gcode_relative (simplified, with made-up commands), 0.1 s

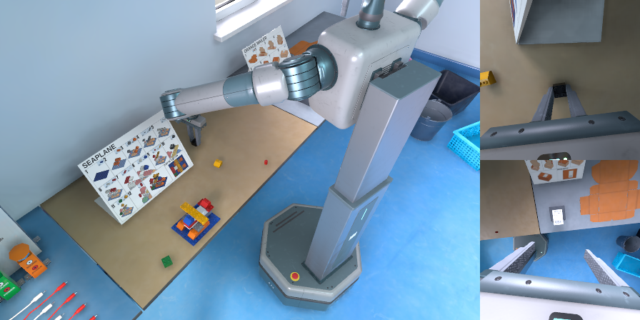R 414 -439 550, 0 0 -100, 0 -100 0, 128. L 609 328 20, 0 0 -100, 93 36 0, 30. Base. Camera -468 846 1168, 54 -40 -74, -59 -80 0

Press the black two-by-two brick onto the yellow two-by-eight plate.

T2 G91 G1 X-1.6 Y-0.4 Z2.5 A0.0 B0.0 C0.0 S0.0
